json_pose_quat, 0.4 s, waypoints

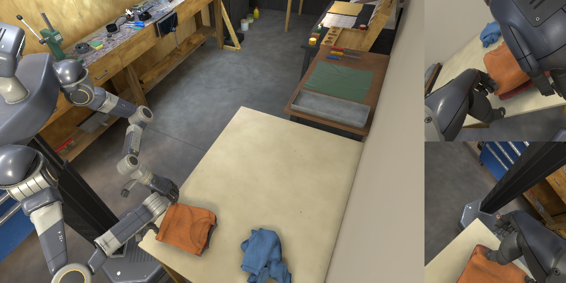R 300 -198 882, 14 -5 -99, -93 34 -15, 42, tips 15 18 124, 21 75 125, 4 75 125, -12 76 121, -27 78 110. L 357 -71 879, 5 -1 -100, -94 34 -5, 42, tips 15 -18 124, 21 -75 125, 4 -76 125, -13 -76 122, -27 -78 109. Base. Camera 638 -622 1859, -6 66 -75, 99 -3 -10
{"right": {"position": [0.300, -0.198, 0.882], "rotation": [0.041, -0.573, 0.817, -0.060], "gripper": 0.042, "thumb": [0.015, 0.018, 0.124], "index": [0.021, 0.075, 0.125], "middle": [0.004, 0.075, 0.125], "ring": [-0.012, 0.076, 0.121], "little": [-0.027, 0.078, 0.110]}, "left": {"position": [0.357, -0.071, 0.879], "rotation": [0.016, -0.573, 0.819, -0.020], "gripper": 0.042, "thumb": [0.015, -0.018, 0.124], "index": [0.021, -0.075, 0.125], "middle": [0.004, -0.076, 0.125], "ring": [-0.013, -0.076, 0.122], "little": [-0.027, -0.078, 0.109]}, "base": [0.000, 0.000, 0.000]}

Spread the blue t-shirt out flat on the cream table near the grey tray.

{"right": {"position": [0.314, -0.209, 0.934], "rotation": [0.024, -0.382, 0.923, -0.051], "middle": [0.004, 0.076, 0.125], "ring": [-0.012, 0.076, 0.122]}, "left": {"position": [0.378, -0.059, 0.927], "rotation": [0.009, -0.596, 0.803, -0.010]}}
